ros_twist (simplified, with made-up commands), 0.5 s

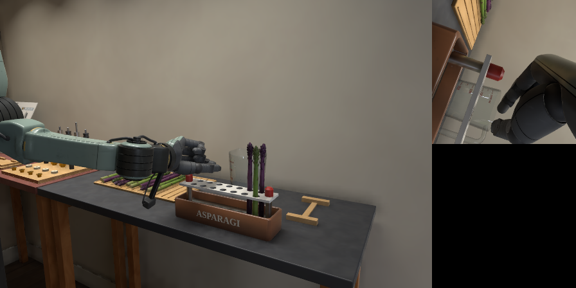R 184 -529 141, 33 -90 -27, 94 30 14, 3, tips 19 40 149, 22 72 151, 8 52 90, -13 49 80. Base. Camera -639 -500 354, 98 -5 -18, -5 -100 0

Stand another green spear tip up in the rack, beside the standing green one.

twist: {linear: {x: 0.216, y: 0.097, z: -0.017}, angular: {x: 0.47, y: 0.19, z: 0.24}}
gripper: {position: 0.004}
thumb: {thumb_x: 0.000, thumb_y: 0.000, thumb_z: 0.000}
index: {index_x: 0.000, index_y: 0.000, index_z: 0.000}
middle: {middle_x: 0.000, middle_y: 0.000, middle_z: 0.000}
ring: {ring_x: 0.000, ring_y: 0.000, ring_z: 0.000}
cmd_vel: {linear: {x: 0.000, y: 0.000}, angular: {z: 0.000}}
